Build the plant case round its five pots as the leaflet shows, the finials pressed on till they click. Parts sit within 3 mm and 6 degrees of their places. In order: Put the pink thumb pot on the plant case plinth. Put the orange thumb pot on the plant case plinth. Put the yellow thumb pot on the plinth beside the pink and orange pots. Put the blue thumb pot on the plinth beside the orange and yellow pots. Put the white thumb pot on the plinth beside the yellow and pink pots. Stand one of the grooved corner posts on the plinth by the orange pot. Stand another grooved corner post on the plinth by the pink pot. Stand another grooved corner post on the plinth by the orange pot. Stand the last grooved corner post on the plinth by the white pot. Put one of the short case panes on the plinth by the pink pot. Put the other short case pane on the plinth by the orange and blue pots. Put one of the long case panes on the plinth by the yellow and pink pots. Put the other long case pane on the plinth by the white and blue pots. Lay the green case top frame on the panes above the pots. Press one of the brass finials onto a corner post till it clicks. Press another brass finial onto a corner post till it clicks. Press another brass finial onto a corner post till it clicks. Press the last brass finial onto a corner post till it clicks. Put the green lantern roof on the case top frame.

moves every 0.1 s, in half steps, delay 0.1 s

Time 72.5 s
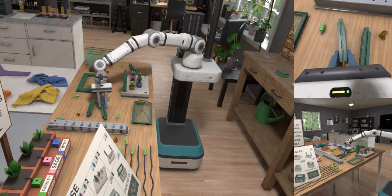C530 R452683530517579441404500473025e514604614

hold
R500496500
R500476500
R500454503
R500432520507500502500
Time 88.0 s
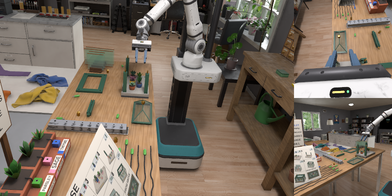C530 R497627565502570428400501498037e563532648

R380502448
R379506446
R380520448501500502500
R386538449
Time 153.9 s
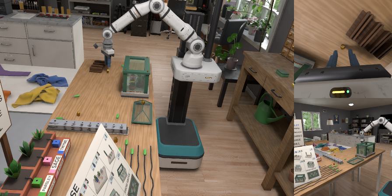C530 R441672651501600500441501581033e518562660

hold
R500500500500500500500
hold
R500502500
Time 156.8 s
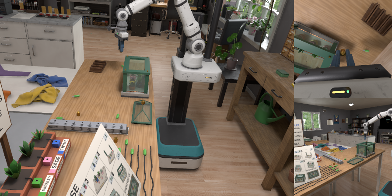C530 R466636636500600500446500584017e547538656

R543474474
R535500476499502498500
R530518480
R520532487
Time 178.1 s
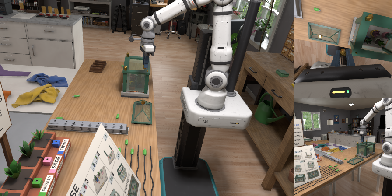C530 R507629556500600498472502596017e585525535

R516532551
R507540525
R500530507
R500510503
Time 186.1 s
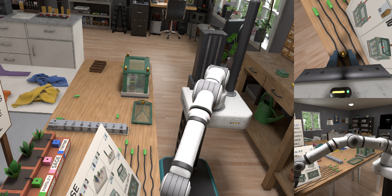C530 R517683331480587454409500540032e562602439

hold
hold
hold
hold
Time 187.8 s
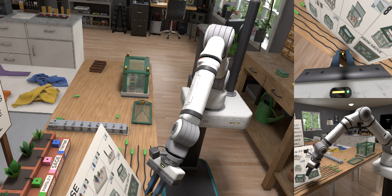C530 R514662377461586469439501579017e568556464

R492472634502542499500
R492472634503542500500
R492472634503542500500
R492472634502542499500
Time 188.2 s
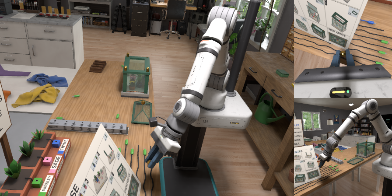C530 R513656405453587482465501594017e572543478

R495470635500542500500
R493470636503544500500
R495472635503544500500
R493472633502542499500
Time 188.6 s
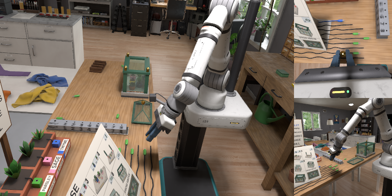C530 R512649434450587497494501600017e576534493

R495470635502542499500
R496470636502542499500
R495472635501544502500
R495470635503544500500
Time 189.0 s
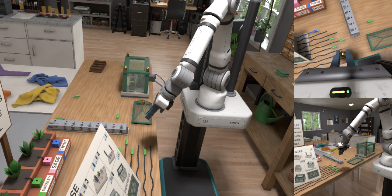C530 R511644462452587511524501597017e581528508

R495470635502542499500
R497470635502542499500
R497470635503542500500
R496470634503542500500
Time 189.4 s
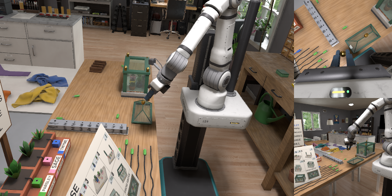C530 R510638487457587523549501587017e588525521

R496470634503542500500
R497468635503544500500
R499468634502544499500
R498470632502542499500
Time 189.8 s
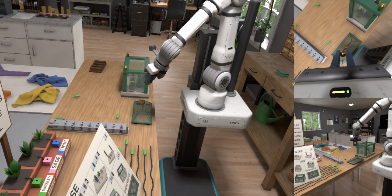C530 R510632519467587537575500566017e596524529

R496470634503542500500
R496470634503542500500
R499474634503542500500
R500478636503542500500
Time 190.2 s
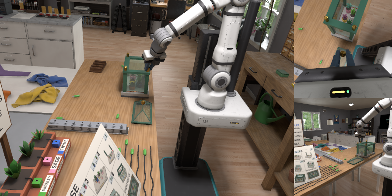C530 R510627543479587544590500543017e599524530

R499484637502542499500
R497490635502542499500
R497498635502544499500
R500502636503544500500
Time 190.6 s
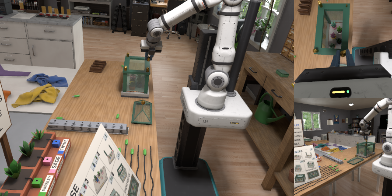C530 R510623574495587549599500511017e592524531

R500508636503542500500
R499514634502540499500
R499518634502542499500
R498520632502540499500
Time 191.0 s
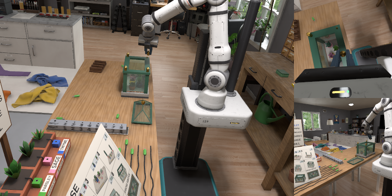C530 R511625602510587548598500480017e578527540

R498524617502536499500
R499532594503530500500
R499540558503518500500
R499544528500508500500
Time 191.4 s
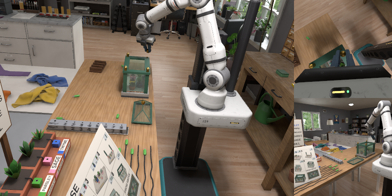C530 R511629624522587544590499457017e564534554

R497530510
hold
hold
hold
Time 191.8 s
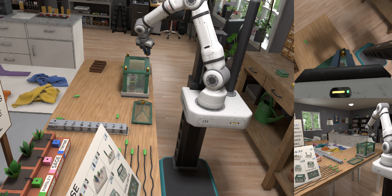C530 R511636630525587543587499452017e560536558

R500500500
R501502502
R501506502
R500510500
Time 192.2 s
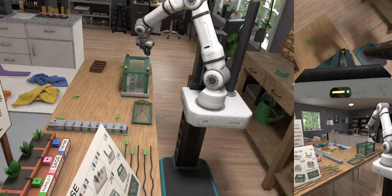C530 R511636630524587543588499452017e560536558

R500510500
R502510499
R502512499
R500512500
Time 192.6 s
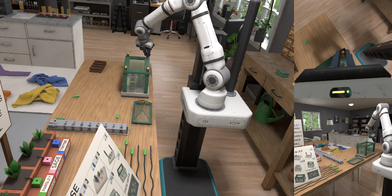C530 R511639630524587543588499452017e560537559

R500512500
R500510500
R500510500
R500510500500500500500
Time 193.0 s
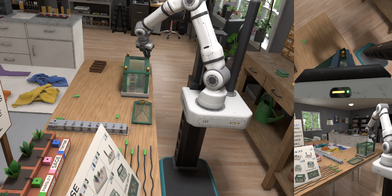C530 R511640630524587543588500452017e559537559

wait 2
R500506500
R500504500500500500510
R500502500
hold
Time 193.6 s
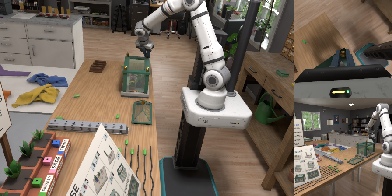C530 R511640630524586544587500452017e559537559

hold
R500496500
R502476499
R499452496498498501507
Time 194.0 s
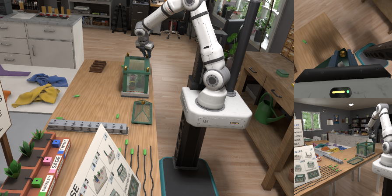C530 R511640630524586544588500452027e559537559

R499430478494488502500
R496420455491476504500
R493430422486460505500
R491450396481446505500
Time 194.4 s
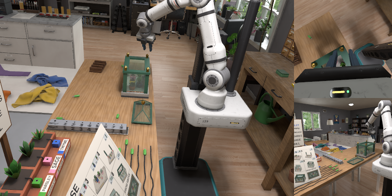C530 R510626623517589542593500463034e567532553

R489474380477440503500
R489492370476440501500
R491502366476438501500
R493502365476438498500
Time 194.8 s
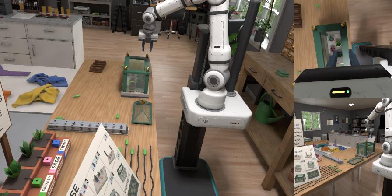C530 R508621598499595531600499506034e581526540

R494502364475440494500
R494502364476440491500
R495504365477438490500
R498504366479438486500
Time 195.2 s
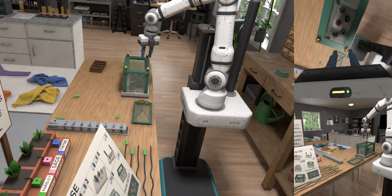C530 R507621569493599513588500548034e590525533

R499506367479438483500
R499514373481438482500
R501532386484438482500
R503554402487440480500
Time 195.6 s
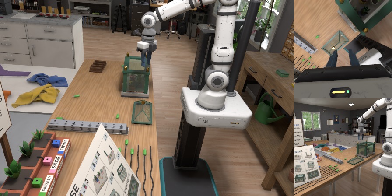C530 R507622545501600500562499579034e590525532

R503582422490440477500
R502600436492440476500
R504604452494448479500
R503596465496460485500
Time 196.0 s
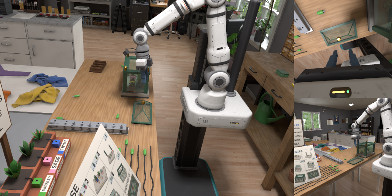C530 R508640527520598497517499599034e574527530

R504578479498476491500
R501556492498490497500
R500530500
R501510502500500500500
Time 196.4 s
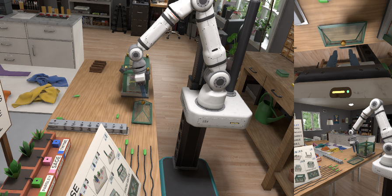C530 R508655523526597499502500600034e559532528

hold
hold
R498520501
R500544503
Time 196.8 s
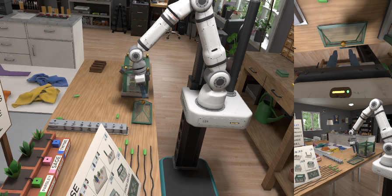C530 R508656523526597500502500600034e558533528

R500560503
R500558500
R500538500
R500518500498500501475
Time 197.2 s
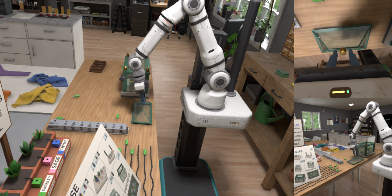C530 R508668523526597500502500600034e550537527

hold
R500500500
hold
hold
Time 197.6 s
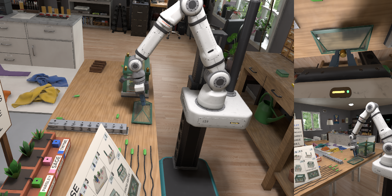C530 R508669523526597499502501600020e549538527

hold
R500496500
R500474500
R500448500
R499418506
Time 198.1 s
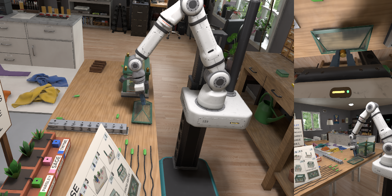C530 R508667523526597499502501600019e550537527

R498396511
R496380518
R495374524502498499500
R494372532
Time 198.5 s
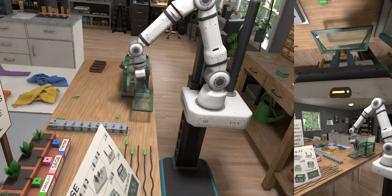C530 R508650525525597499502501600019e564530529

R493376540
R490390560
R486408584500498500500
R480436606
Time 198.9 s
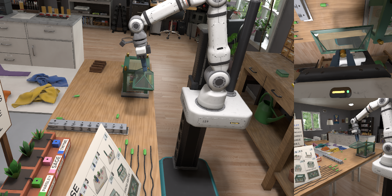C530 R507623532526597499501500600019e576527531

R478460620
R477482628
R477494631502498499500
R478500633
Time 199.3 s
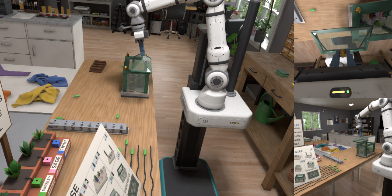C530 R502611558526597499500501600019e573528537

R478502630
R479502621
R480502606
R487504578
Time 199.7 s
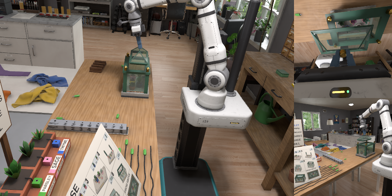C530 R498611582526597499500501600019e564532547

R490508553
R494526535
R495546526
R497554515500498500500
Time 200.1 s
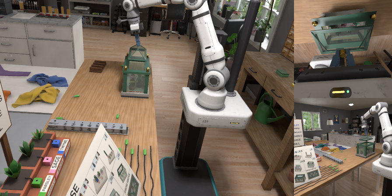C530 R495613598526597500500501600019e559536553

R498550504
R500530500
hold
R500500500
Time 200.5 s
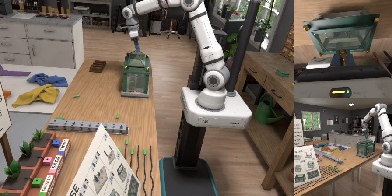C530 R495623600526597500499501600019e556538555

hold
hold
R503500498
R504502499
R503506498
